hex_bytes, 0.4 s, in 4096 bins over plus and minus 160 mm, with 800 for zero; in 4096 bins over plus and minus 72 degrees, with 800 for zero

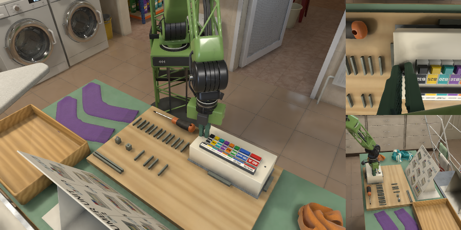R 89 629 607, 0 100 0, 93 0 -38, 8. Base. Camera 720, -2 66 75, 100 3 0

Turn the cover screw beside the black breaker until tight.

7F58027F47FE80096EC88800800800
